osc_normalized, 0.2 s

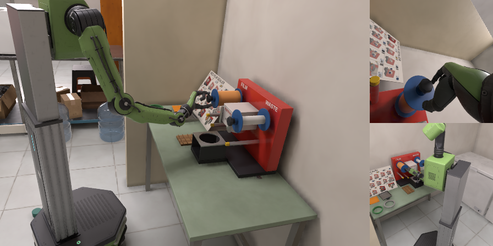R 606 -350 269, 93 -37 0, 27 70 66, 32, tips 16 16 125, 16 81 126, 7 44 74, -10 40 66. Base. Camera -344 -1271 775, 59 68 -44, 78 -62 8

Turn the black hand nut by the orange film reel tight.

[0.025, 0.061, 0.008, 0.014, -0.004, -0.020, 0.38, 0.000, 0.000, 0.000, -0.012, -0.013, -0.001, 0.000, 0.000, 0.000, 0.000, 0.000, 0.000, -0.001, 0.000, -0.002]
